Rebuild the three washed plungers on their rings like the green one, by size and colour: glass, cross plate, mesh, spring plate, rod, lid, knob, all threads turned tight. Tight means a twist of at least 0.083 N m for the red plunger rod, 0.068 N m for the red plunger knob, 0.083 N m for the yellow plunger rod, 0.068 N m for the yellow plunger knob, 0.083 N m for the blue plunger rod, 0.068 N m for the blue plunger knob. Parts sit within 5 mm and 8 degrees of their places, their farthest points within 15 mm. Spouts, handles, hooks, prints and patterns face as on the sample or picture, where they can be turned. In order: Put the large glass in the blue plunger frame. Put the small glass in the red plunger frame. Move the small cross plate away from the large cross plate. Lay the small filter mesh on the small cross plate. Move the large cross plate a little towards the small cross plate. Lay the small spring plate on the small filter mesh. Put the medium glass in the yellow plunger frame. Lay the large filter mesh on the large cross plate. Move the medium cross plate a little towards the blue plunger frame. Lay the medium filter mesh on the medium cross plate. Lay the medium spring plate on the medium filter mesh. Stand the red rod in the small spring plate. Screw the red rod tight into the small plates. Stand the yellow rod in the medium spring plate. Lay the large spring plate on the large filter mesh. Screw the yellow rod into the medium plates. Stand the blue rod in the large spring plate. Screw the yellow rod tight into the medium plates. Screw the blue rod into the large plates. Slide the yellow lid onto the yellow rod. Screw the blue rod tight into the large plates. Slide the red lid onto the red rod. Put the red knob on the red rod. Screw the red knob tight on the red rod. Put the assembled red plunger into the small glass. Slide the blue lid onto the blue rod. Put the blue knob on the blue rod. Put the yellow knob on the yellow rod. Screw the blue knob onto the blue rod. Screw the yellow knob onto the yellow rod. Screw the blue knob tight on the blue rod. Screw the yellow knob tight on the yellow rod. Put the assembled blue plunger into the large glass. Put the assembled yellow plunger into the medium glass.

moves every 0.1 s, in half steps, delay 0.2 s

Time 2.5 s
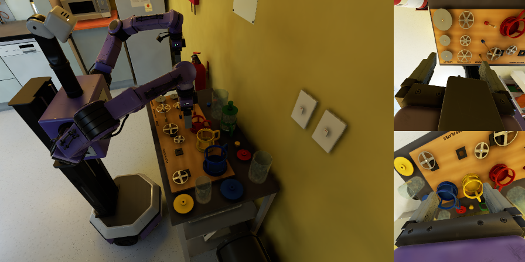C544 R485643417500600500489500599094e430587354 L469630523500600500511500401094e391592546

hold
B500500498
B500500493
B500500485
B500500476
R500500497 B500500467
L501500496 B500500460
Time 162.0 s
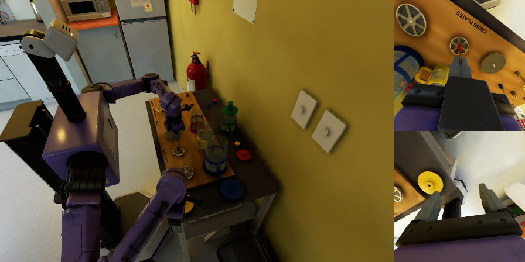C544 R479677325500600500494500400081e426651267 L470678421500600500446500584005e434643494

hold
hold
L500500497500498500510
hold
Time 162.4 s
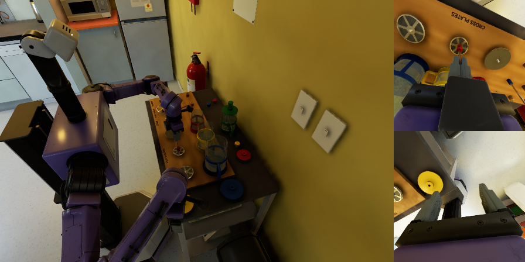C544 R479677325500600500494500400081e426651267 L470678421500600500455500589005e434645493

hold
L500500500
L499500502499486502500
L499500502499460502500
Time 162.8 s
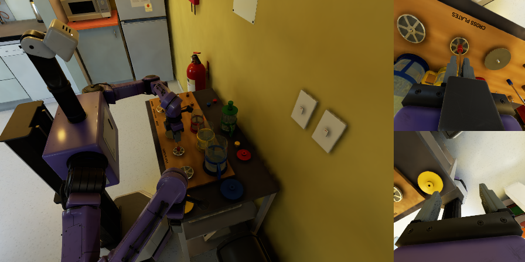C544 R479677325500600500494500400081e426651267 L470678420500600500455500589015e434645493

L500500500500426500500e497472510
L500500500500394500500
L500500500500372500500e497450510
L500500500500360500500
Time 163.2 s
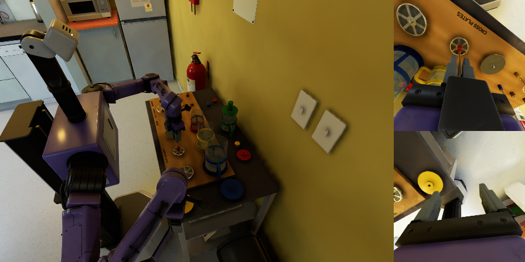C544 R479677325500600500494500400081e426651267 L470678421500600500435500576015e434643494

L500500500500356500500e494442508
L500498500500354500500e493442505
L500498500500354500500
L500498500500354500500e492442501
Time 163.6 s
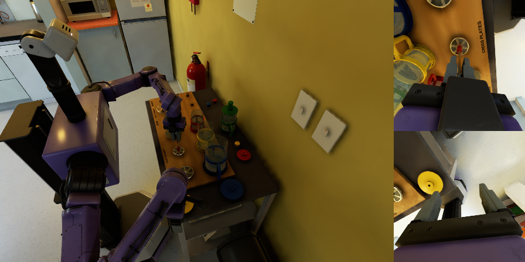C544 R479677325500600500494500400081e426651267 L470678420500600500401500511015e433634495

L500500500500354500500
L499500502500356500500e490446497
L500500500500356500500
L500498500500356500500e489446491
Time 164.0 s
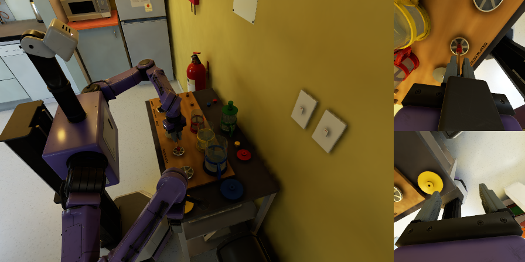C544 R479677325500600500494500400081e426651267 L470678420500600500423500436015e432625495

L500498500500354500500
L500498500498354499500e487444487
L499500502498364499500
L499500502500382500500e487456487
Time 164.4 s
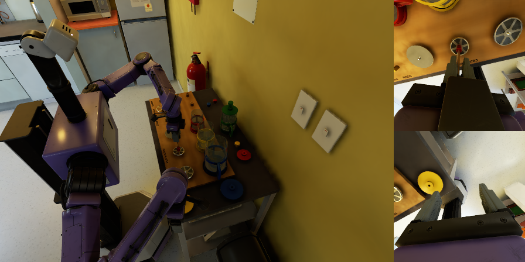C544 R479677325500600500494500400081e426651267 L470678420500600500492500400015e430615494

L499500502500412500500
L500500500500448500500
hold
hold
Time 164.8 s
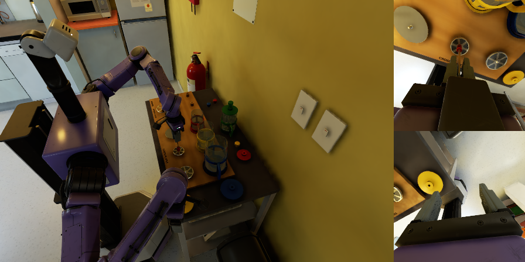C544 R479677325500600500494500400081e426651267 L469678421500600500552500415015e428607492

hold
hold
L500500500500500500485
hold
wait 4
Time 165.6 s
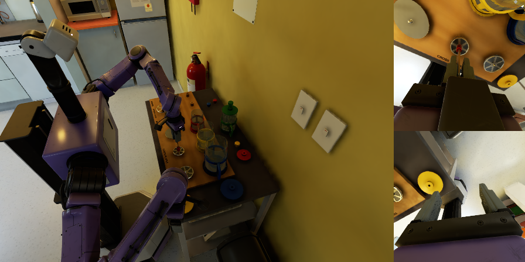C544 R479677325500600500494500400081e426651267 L470678420500600500557500418015e428606491

hold
hold
L500498500500514500500
L500498500500540500500e505520509
L500498500500574500500
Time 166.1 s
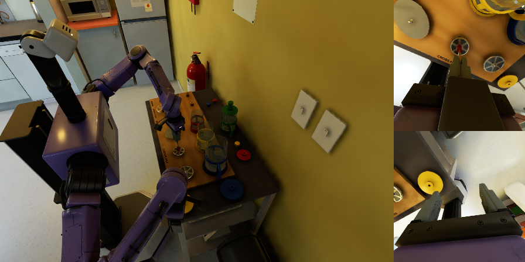C544 R479677325500600500494500400081e426651267 L469678421500600500557500418005e428606491

L500500500500606500500e513550518
L500500500499628502500
L500500500499640502500e515564517
L501500498499644502500
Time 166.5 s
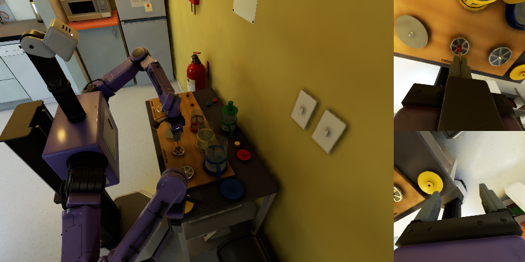C544 R479677325500600500494500400081e426651267 L470678421500600501529501404005e429610492

L501500498497646500500e511562512
L500500497498646499500e510562510
L498500499498646499500
L498500499498646499500e508562506
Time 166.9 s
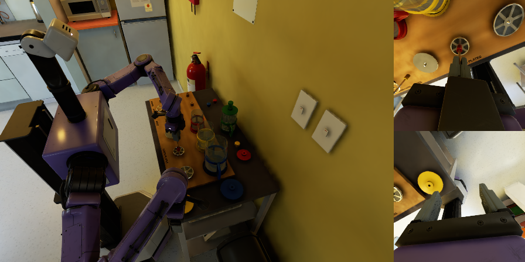C544 R479677325500600500494500400081e426651267 L470678421500600501454500411005e431619494

L500500500499646502500e508564503
L501500498499646502500
L501500498499644502500e508564496
L500500497498644499500
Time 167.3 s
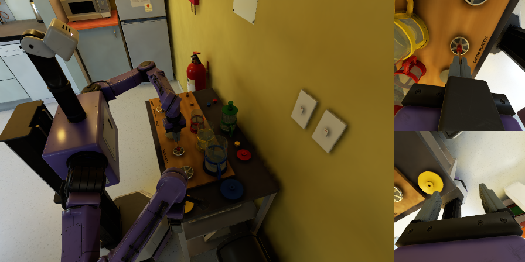C544 R479677325500600500494500400081e426651267 L469678421500600500404500472005e432628495

L498498499498644499500e505564491
L498498499498636499500
L498500499499620502500
L498500499499588502500e502538491
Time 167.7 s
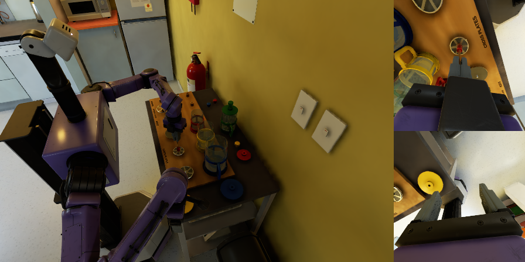C544 R479677325500600500494500400081e426651267 L470678421500600501413500549005e433638495

L498500499499552502500
L498500499500524500510
hold
hold
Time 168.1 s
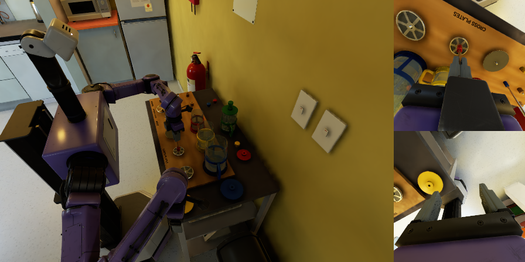C544 R479677325500600500494500400081e426651267 L470678421500600500452499588005e434644493

hold
hold
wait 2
L500484500
L500466500
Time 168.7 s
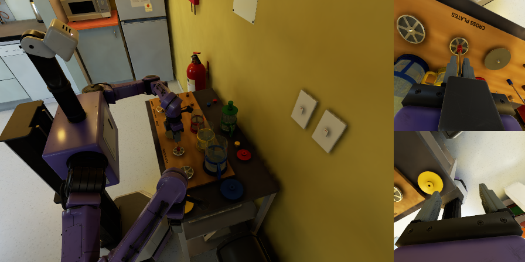C544 R479677325500600500494500400081e426651267 L469678420500600501455500589015e434645493

L500432503500498500500
Re502500501 L496406512500494500507e499426507
L485404542500482500500
L473420576500470500500
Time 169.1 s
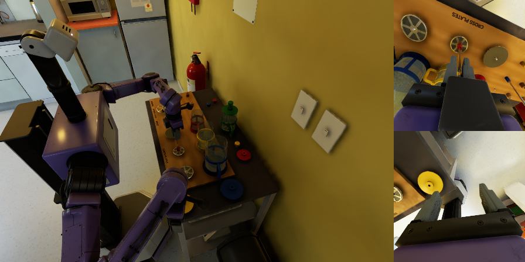C544 R479677325500600500494500400081e426651267 L470672421500600501455500589015e434641493

L462448605499458502500
L457470622499452502500e413472597
L456486626499450502500e404488595
L455494627500448500500e395492587
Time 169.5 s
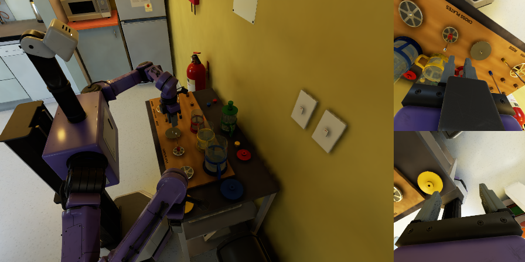C544 R479677325500600500494500400081e426651268 L465660432500600500441500581022e429630501

L456496626502448501500e390494581
L455496627502448501500e384496571
L455496627502448501500e382498562
L455498627502448501500e378502554
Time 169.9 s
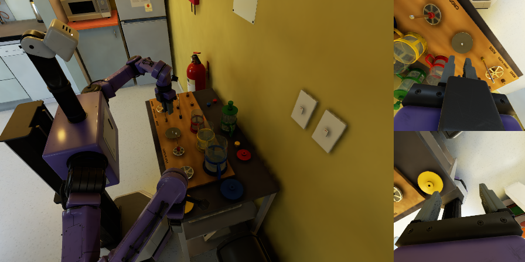C544 R479677325500600500494500400081e426652268 L458658452500600500421501561022e412628515

L455506623502450501500e381510543
L459512616502454501500e390514532
L466520593502464501500e410520523
L476524568502474501500
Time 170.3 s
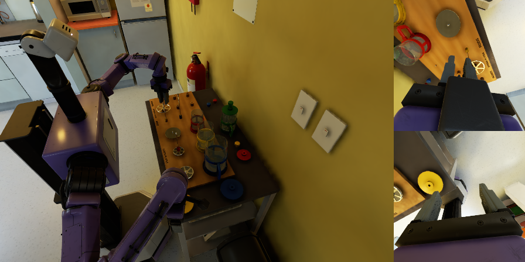C544 R479677325500600500494500400081e426652268 L451658471501600500407501537022e393628524

L486520537502484501500
L495512516
hold
L500502500500500500500
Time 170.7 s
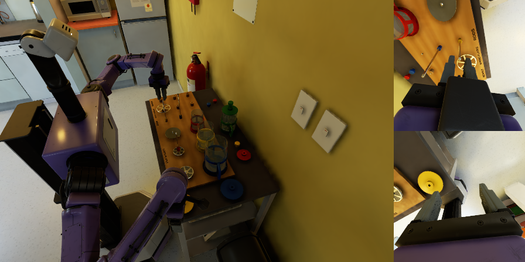C544 R479677325500600500494500400081e426651268 L447661482500600500403500523022e381631527

L500500500
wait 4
L502500501
hold
hold
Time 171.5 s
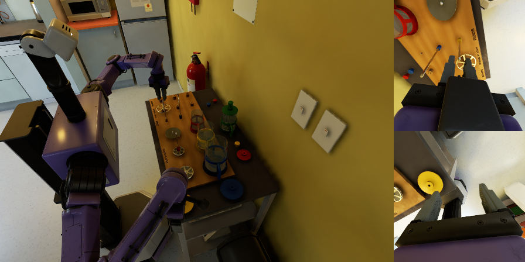C544 R479677325500600500494500400081e426651268 L447662482500600500403500522022e380631527

hold
L500514500
L500530500
L499554502
L499570502
L500568500
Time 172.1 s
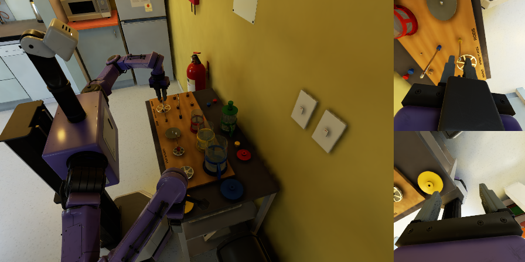C544 R479677325500600500494500400081e426651268 L447663482500600500403500522022e380632527

L500556500
L500532500
L500516500
hold
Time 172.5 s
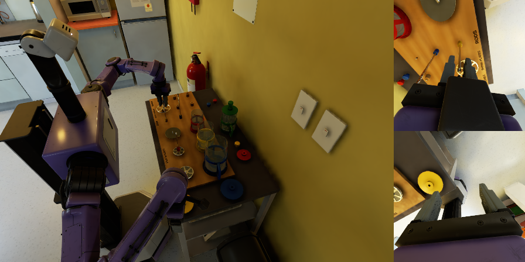C544 R479677325500600500494500400081e426651268 L447673482500600500403500522022e378635527

hold
hold
L500500500500500500478
hold
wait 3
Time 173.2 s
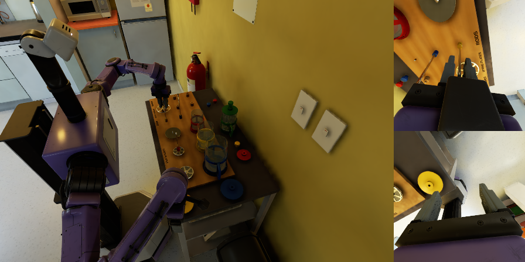C544 R479677325500600500494500400081e426651268 L447676482500600500403500522022e378635527

hold
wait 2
L500486500
L498470496
L499452476
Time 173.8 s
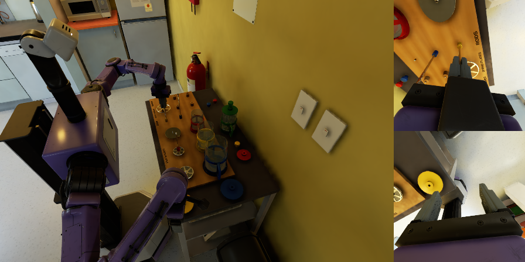C544 R479677325500600500494500400081e426651268 L447676482500600500403500522005e378635527

L498442448
L500450410
L502464382e593474480
L506482364e612478469
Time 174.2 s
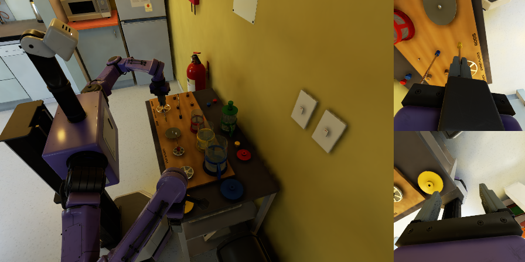C544 R479677325500600500494500400081e426651268 L447668478500600500403500522005e380633527

L511492358e623476455
L515496356e626478445
L521498355
L527498358
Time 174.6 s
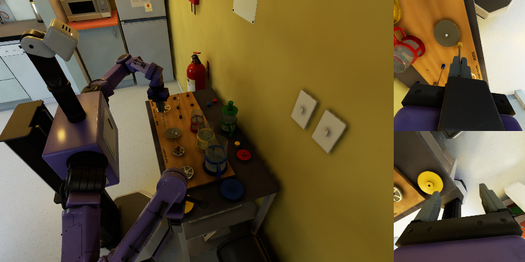C544 R479677325500600500494500400081e426651267 L448665457500600501403500522005e396629523

L534498358e618474407
L540498360e609482402
L546498363e602486392
L552498365e591488386
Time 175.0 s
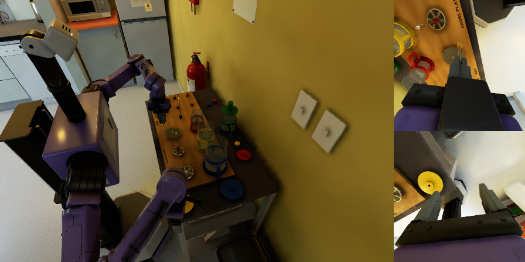C544 R479677325500600500494500400081e426651268 L453665435500600501403499522005e416624511

L556498366e580490380
L562498368e570496377
L568500370e559498375
L570506377e549504375
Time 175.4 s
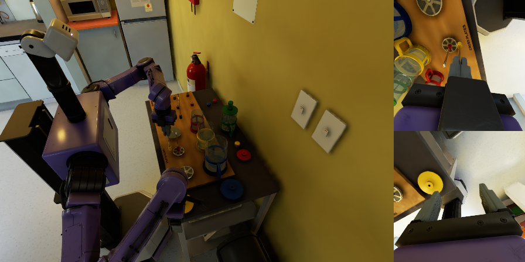C544 R479677325500600500494500400081e426651268 L461664414499600501403499522005e432621494

L570512390e538510382
L556516414e526516406
L542516441
L525512469
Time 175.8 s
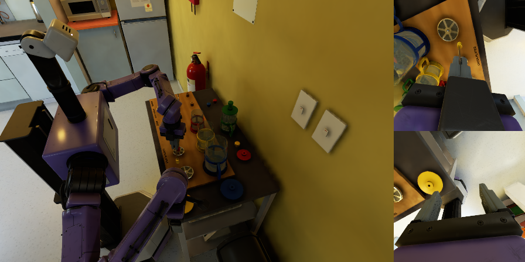C544 R479677325500600500494500400081e426651267 L472665395499600501403499522005e441621474

hold
hold
hold
L500500500
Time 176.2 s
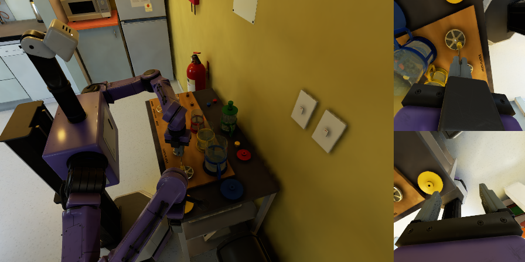C544 R479677325500600500494500400081e426652267 L477667389500600500403500522005e443623465

hold
L504502498
L509504495
L516506492
L520508491
L519510492
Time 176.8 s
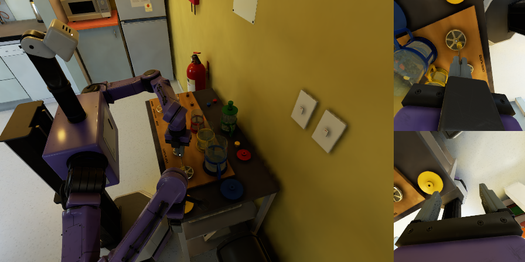C544 R479677325500600500494500400081e426652267 L477667389500600500403500522005e444623465

L512512494
L505514497
L501514498
L500512500
